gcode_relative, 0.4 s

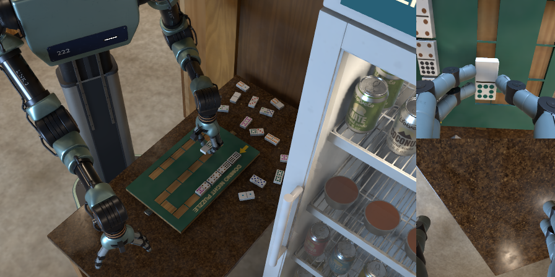R 579 -108 110, 0 0 -100, 0 100 0, 126, tips 0 -75 146, 12 74 147, -12 74 147. L 290 293 66, 0 0 -100, -91 -42 0, 21, tips 0 20 145, 12 -18 146, -12 -18 147. Base. Camera 1235 -139 1398, -57 26 -78, 42 91 0

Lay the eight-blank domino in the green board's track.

T2 G91 G1 X0.9 Y-2.8 Z-4.3 A0.0 B0.0 C-0.3 S6.7
